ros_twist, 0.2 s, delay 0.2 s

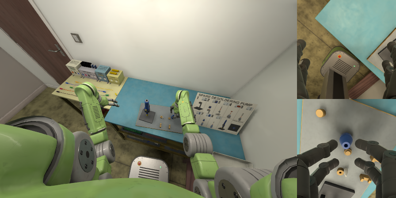R 522 -150 88, 0 0 -100, -95 -31 0, 27, tips 18 -21 147, 18 22 147, -18 22 147, -18 -22 147. L 414 359 233, 18 -2 -98, 60 -79 13, 126, tips 18 74 147, 18 -74 147, -18 -74 147, -18 74 147. Base. Camera 105 11 859, 57 9 -82, 15 -99 0

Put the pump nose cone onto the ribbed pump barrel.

right_twist: {linear: {x: 0.000, y: -0.002, z: -0.007}, angular: {x: 0.00, y: -0.01, z: 0.03}}
right_gripper: {position: 0.027}
right_thumb: {thumb_x: 0.000, thumb_y: 0.000, thumb_z: 0.000}
right_index: {index_x: 0.000, index_y: 0.000, index_z: 0.000}
right_middle: {middle_x: 0.000, middle_y: 0.000, middle_z: 0.000}
right_ring: {ring_x: 0.000, ring_y: 0.000, ring_z: 0.000}
left_twist: {linear: {x: 0.000, y: 0.000, z: 0.000}, angular: {x: 0.00, y: 0.00, z: 0.00}}
left_gripper: {position: 0.126}
left_thumb: {thumb_x: 0.000, thumb_y: 0.000, thumb_z: 0.000}
left_index: {index_x: 0.000, index_y: 0.000, index_z: 0.000}
left_middle: {middle_x: 0.000, middle_y: 0.000, middle_z: 0.000}
left_ring: {ring_x: 0.000, ring_y: 0.000, ring_z: 0.000}
cmd_vel: {linear: {x: 0.000, y: 0.000}, angular: {z: 0.00}}
